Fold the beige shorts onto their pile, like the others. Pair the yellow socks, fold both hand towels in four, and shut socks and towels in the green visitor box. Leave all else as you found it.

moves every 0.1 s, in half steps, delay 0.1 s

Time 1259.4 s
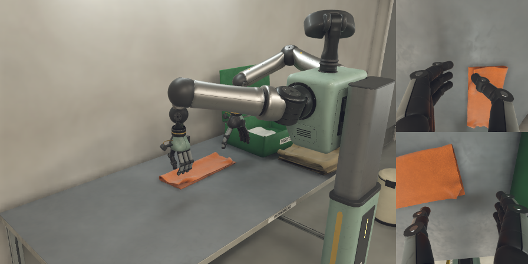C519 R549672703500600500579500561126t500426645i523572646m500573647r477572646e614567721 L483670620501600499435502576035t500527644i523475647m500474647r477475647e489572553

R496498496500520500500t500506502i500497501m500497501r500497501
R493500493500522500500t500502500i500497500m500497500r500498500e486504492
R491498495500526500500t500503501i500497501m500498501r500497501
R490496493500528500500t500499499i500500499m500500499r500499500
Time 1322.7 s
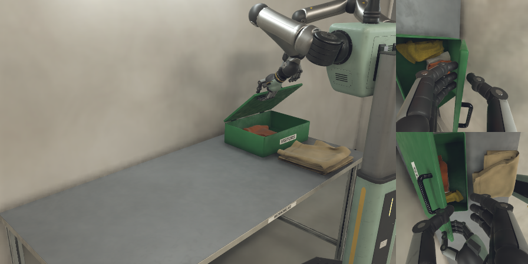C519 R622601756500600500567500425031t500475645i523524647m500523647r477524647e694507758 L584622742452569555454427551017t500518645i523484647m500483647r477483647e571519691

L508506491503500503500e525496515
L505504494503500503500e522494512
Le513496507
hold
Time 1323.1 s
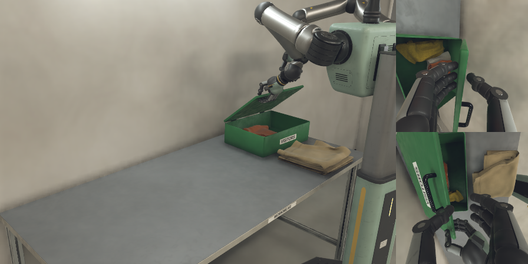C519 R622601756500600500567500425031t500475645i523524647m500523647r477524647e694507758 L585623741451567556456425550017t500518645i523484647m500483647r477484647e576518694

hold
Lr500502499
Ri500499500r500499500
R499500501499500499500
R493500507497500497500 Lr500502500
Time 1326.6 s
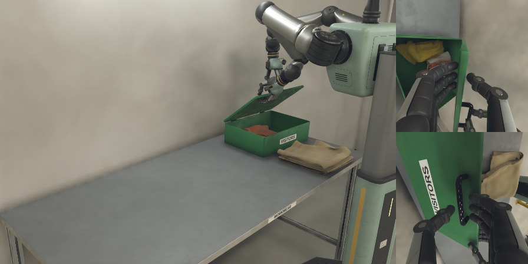C519 R608616773511598487566483427027t500477645i523521646m500521647r477521646e666523749 L584623741451567556456425550017t500518645i523484647m500483647r477484647e577517694

R508518494t500501500i500499500m500499500r500499500
R505518494t500503499m500498499
R505516494t500501500m500498500
R505514494t500502500
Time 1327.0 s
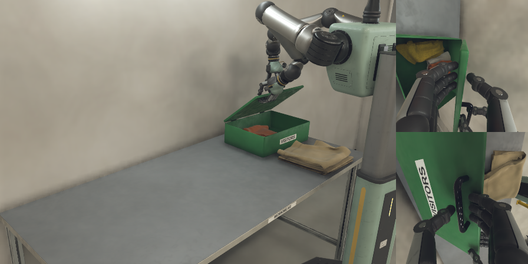C519 R609620773511598487566483427024t500478645i523521646m500520646r477520646e667525751 L584623741451567556456425550017t500518645i523484647m500483647r477484647e577517694

R505512494t500505499i500498500m500497500r500498500
R504512496t500509497i500496499m500496499r500496499
R504510496t500512496i500495499m500494498r500494499 Lm500502499
Rt500498501i500501501m500501501r500501501 Lm500503499
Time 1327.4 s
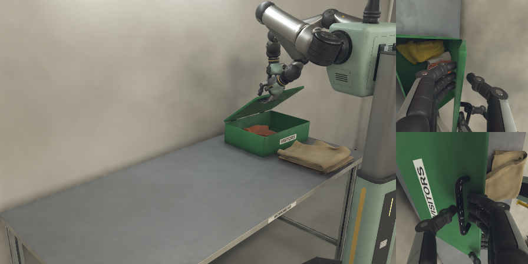C519 R609622772512598487566483427013t500485643i523516645m500515645r477516645e667526751 L585623741451567556456426550018t500518645i523483647m500482647r477482647e577518694

R503504497m500504502 Li500502500r500505499
Ri500505502r500505502 Li500503499
Rt500498501i500502501m500502501r500502501 Lm500504499r500506498
Ri500501501m500502501r500502501
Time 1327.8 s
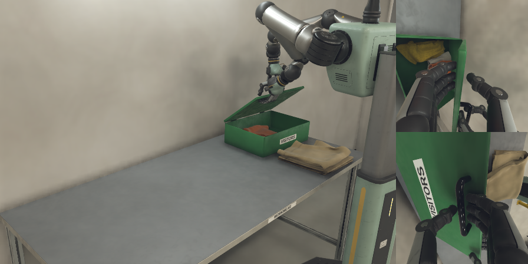C519 R609622772511598487566483427017t500481645i523516646m500516646r477516646e667526751 L585623741451567556455426550018t500518645i523483647m500482647r477482647e577518694

R505504494t500502500i500499501m500499501r500499501 Li500504499r500507498
Rt500503499i500500501m500499500r500499500 Lm500505498r500507498
Rt500507497i500498499m500497499r500497499
Rt500512496i500496499m500495499r500495499 Li500504499m500506498r500508498
Rt500509497i500497499m500496499r500497499 Lr500508497
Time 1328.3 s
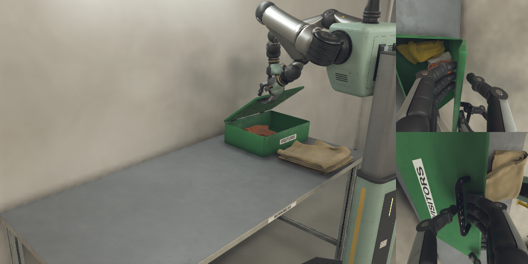C519 R609622772511598487566483427010t500485643i523513645m500513645r477513645e667526751 L585624741451567556456426550017t500518645i523483647m500483647r477483647e577518694

Rt500508497i500497499m500497499r500497499
Rt500505499i500498500m500497500r500498500 Li500503499
Rt500500501i500501501m500500501r500500501
Rt500502500i500500501m500499501r500499501
Rt500504499i500499500m500499500r500499500 Lr500505498
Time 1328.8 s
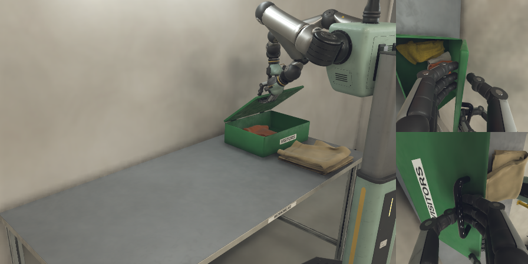C519 R609623772511598487566483427000t500493642i523508644m500507645r477507644e667526751 L585623741451567556456426550015t500518645i523485646m500485646r477485646e577518694

Rt500506498i500498500m500498499r500498500 Lm500503499
Ri500498500m500497499r500498500 Li500501499
Ri500498500
Rt500505498r500498500
Li500501500m500502499r500504499
Rt500493503i500502502m500501502r500502502
Ri500500502m500500502r500500502
Ri500500502m500499502r500499502 Li500501500m500502500
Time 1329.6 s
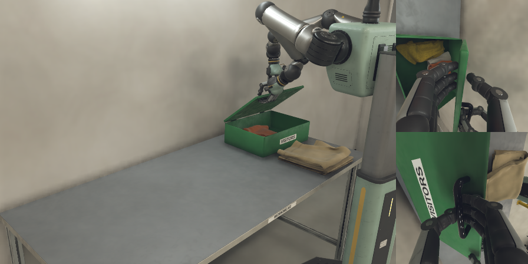C519 R609623772511598487566483427000t500490643i523507645m500507645r477506646e667526751 L585623741451567556456426550016t500518645i523485646m500485646r477485647e577517694

Ri500498501m500498501r500498501
Rt500501500i500501501m500501501r500501500 Li500501500
Rt500507498i500499500m500499500r500498499
Rt500512495i500497498m500497498r500496497
Rt500512495i500496498m500496498r500495498
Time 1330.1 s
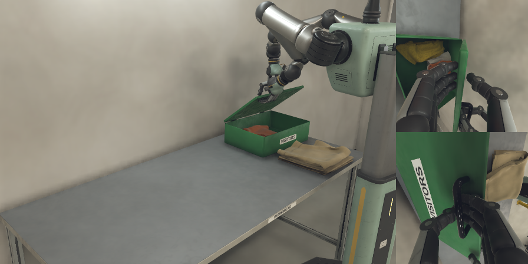C519 R609623772511598487566483427000t500491644i523504645m500505646r477503645e667526751 L585623741451567556456426550016t500518645i523484647m500484647r477484647e577517694

R503498497 L501498499
hold
Lm500502499
Ri500499500r500499500 L503498497r500504499
Rt500507496m500496498
Lt500501500i500498500m500500499r500502499
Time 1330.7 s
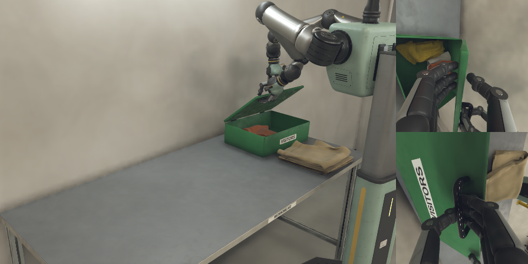C519 R609623772511598487566483427000t500493643i523501644m500506645r477499644e667526751 L585623741451567556456425550017t500518645i523484647m500484646r477484646e577518694

Rt500508496 Lm500499499r500501499
Rm500495499 Lt500502500i500497500m500498499r500500499
R503500497 Lt500503500i500497500m500496500r500498499
Li500497500r500498499
Rt500508497m500494498 Lm500497500
Lt500502500i500498500m500498500r500498499
Lt500503500i500497500m500498501r500497500
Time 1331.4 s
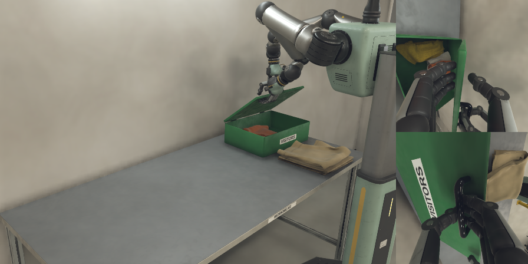C519 R609623772511598487566483427000t500494643i523501644m500507646r477499644e667527751 L585623741451567556456425550024t500522645i523480647m500480646r477480646e577518694

Ri500499500m500493497r500499500 Lm500498501r500497500
Rt500508496m500492497 L505494494
L508490491m500499500r500498500
L511484486t500501500r500500501e511482500
L515480481t500501500i500499500r500500501e524470501
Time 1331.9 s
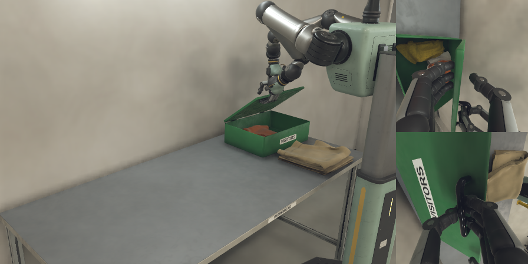C519 R609623772511598487566483427000t500494643i523500644m500507646r477499644e667526751 L585622740451567556455426550029t500524645i523478647m500477647r477477646e578516694

R503498497 L518476478e534462502
L519476477t500501500i500499500m500499500e535460500
L518478478e531466499
L515482478t500501500r500499500e527472498
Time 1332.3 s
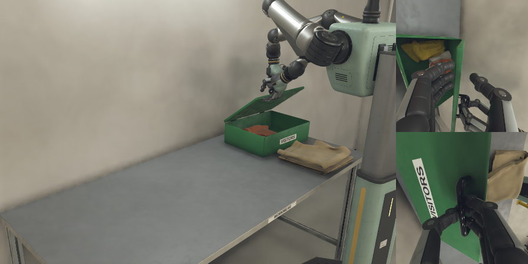C519 R609623772511598487566483427000t500494643i523500644m500507646r477499644e667527751 L589617736451566556456425550030t500525645i523477647m500477647r477477647e587507695

L512486481e518480498
L507490484499500499500t500501500i500499500e503488494
R503500497 L502494486497500497500
R503502494501500501500 L495496485496500496500t500501500m500499500
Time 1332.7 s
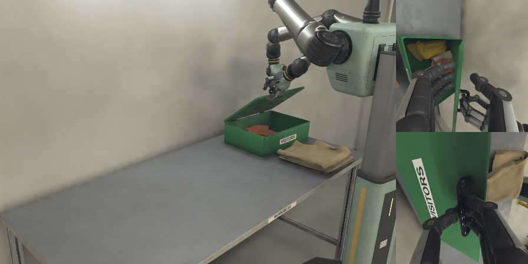C519 R609623772511598487566483427000t500494643i523500644m500507646r477499644e667527751 L590615733451567556455426550032t500525645i523476647m500476647r477476647e589504694

R505504491 L489498479494500497500
R510506490 L485498475493500496500t500501500i500499500r500499500
R511510488501500501500 L482498472494500495500
R511512486 L478498468493500493500t500501500m500499500
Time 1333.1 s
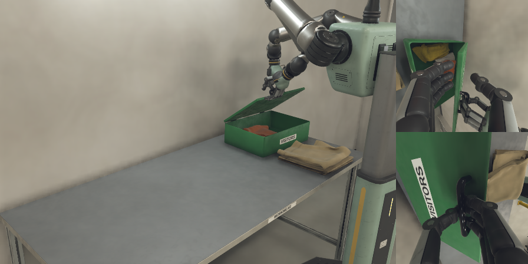C519 R610625771511599488566484427000t500494643i523500644m500507647r477499644e670527753 L588615728453571553453430553033t500526645i523475647m500475647r477475647e582502689

R511512486 L472498465493500493500
R511514486501500501500 L469496463493500493500t500501500r500499500
R511514486 L466496460490500493500e417510433
R512514487501502501500 L466498460490500493500i500499500e404526424
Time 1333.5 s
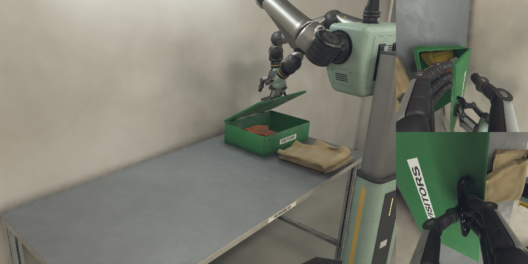C519 R612628768510599489566485426000t500494643i523500644m500507647r477499644e673528756 L582615721457576549449435557035t500527645i523475647m500475647r477475647e567501677

R512514487 L462498459491500492500e401536413
R511514486501500501500 L462498459491500492500t500501500m500499500e414536408
R509514487 L462498459490498493500e425534408
R511514488501500501500 L465498459490498493500e435538406
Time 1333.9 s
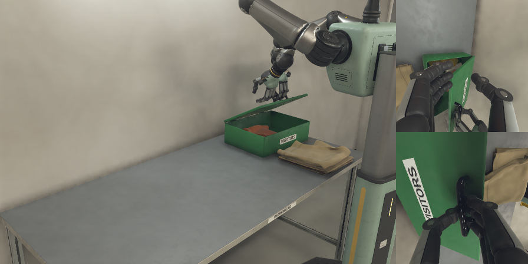C519 R614632766509599490566486426000t500494643i523500644m500507647r477499644e675529758 L574615712463582543445443562036t500527645i523474647m500474647r477474647e549508658

R512512490503500503500 L465496459491500492500e444538398
R512514490503500503500 L465498461493500493500t500501500i500499500m500499500r500499500e457532405
R512514490 L468498464491500495500
R512516490501500501500 L471498467491500495500
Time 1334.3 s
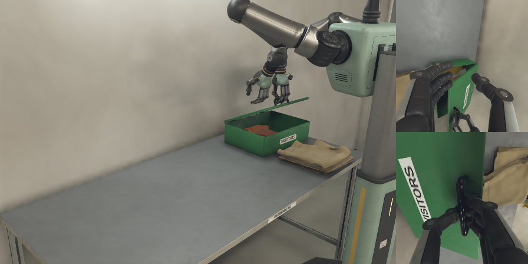C519 R616635764508599492566488426000t500494643i523500644m500507647r477499644e678530759 L566615703468587537442451565037t500528645i523474647m500474647r477474647e539514637

R512516490503500503500 L474498473491500495500e478534433
R511518491 L477498475493498493500t500501500i500499500r500499500e483540443
R510516490501500501500 L481498477491498495500
R511516491503500503500 L485498481493500496500m500499500
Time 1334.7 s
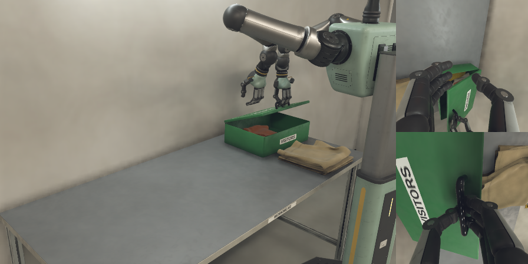C519 R617639762507600493566490426000t500494643i523500644m500507647r477499644e679532761 L560615697472591532439458568038t500529645i523473647m500473647r477473647e536521624

R511516491 L491496489496500496500
R511518491 L498496493496500496500
R510518493503500503500 L501498496
R510518493 L501498499
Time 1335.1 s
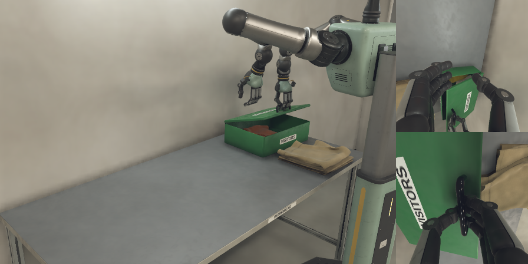C519 R619644761505600494566492425000t500494643i523500644m500507647r477499644e681535762 L558615695475593528438463569039t500529645i523473647m500472647r477473647e536522620

R510518493503500503500
R510518493
R510516493501500501500
R510516493503500503500
